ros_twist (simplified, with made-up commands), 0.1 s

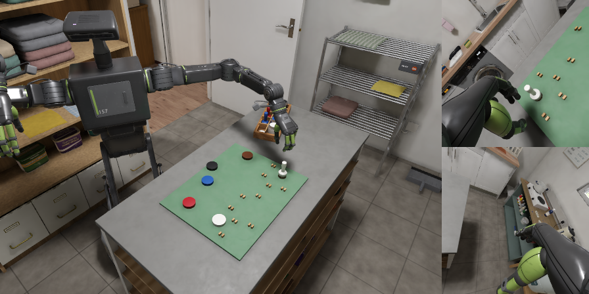R 411 -270 381, 0 0 -100, 100 0 0, 96, tips 15 -12 123, 21 106 124, 4 106 125, -13 107 122, -28 104 102. L 416 631 130, 0 0 -100, -98 -22 0, 39, tips 15 -20 124, 24 -73 125, 6 -73 125, -10 -41 66, -21 -39 59. Base. Camera 1272 53 908, -74 26 -62, 34 94 0

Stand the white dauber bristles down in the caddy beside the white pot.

right_twist: {linear: {x: 0.005, y: -0.001, z: -0.002}, angular: {x: 0.00, y: 0.00, z: 0.00}}
right_gripper: {position: 0.096}
right_thumb: {thumb_x: 0.000, thumb_y: 0.000, thumb_z: 0.000}
right_index: {index_x: 0.000, index_y: 0.000, index_z: 0.000}
right_middle: {middle_x: 0.000, middle_y: 0.000, middle_z: 0.000}
right_ring: {ring_x: 0.000, ring_y: 0.000, ring_z: 0.000}
right_little: {little_x: 0.000, little_y: 0.000, little_z: 0.000}
left_twist: {linear: {x: 0.159, y: -0.044, z: -0.032}, angular: {x: -0.02, y: 0.03, z: 0.06}}
left_gripper: {position: 0.039}
left_thumb: {thumb_x: 0.000, thumb_y: 0.000, thumb_z: 0.000}
left_index: {index_x: 0.000, index_y: 0.000, index_z: 0.000}
left_middle: {middle_x: 0.000, middle_y: 0.000, middle_z: 0.000}
left_ring: {ring_x: 0.000, ring_y: 0.000, ring_z: 0.000}
left_little: {little_x: 0.000, little_y: 0.000, little_z: 0.000}
cmd_vel: {linear: {x: 0.000, y: 0.000}, angular: {z: 0.00}}
